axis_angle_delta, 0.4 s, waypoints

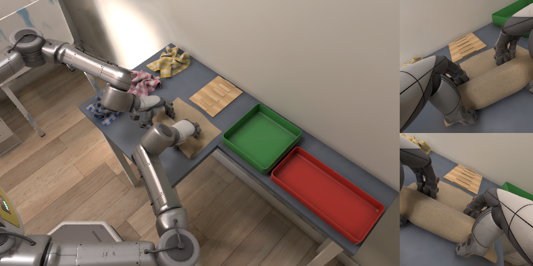R 673 -118 19, 4 21 -98, 100 -1 4, 66, tips 12 11 134, 25 93 135, 6 93 135, -11 93 131. L 673 -7 19, 5 -21 -98, -100 -1 -4, 67, tips 12 -10 134, 25 -93 135, 6 -94 135, -11 -92 131. Base. Camera 336 -660 968, 35 44 -83, 72 -69 -7

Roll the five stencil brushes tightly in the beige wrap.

right position: -0.3 0.1 0.0; rotation: -0.37 -0.93 -0.01 0.4; gripper: 5.7; thumb: 0.0 0.8 -0.1; index: 0.0 -0.6 0.0; middle: 0.0 -0.3 0.0; ring: 0.0 -0.6 0.0
left position: -0.4 -0.1 0.0; rotation: 0.44 -0.90 -0.02 0.7; gripper: 4.7; thumb: 0.1 -1.5 0.0; index: 0.0 1.0 0.0; middle: 0.0 0.6 0.0; ring: 0.0 0.5 0.0
base: 0.0 0.0 0.0
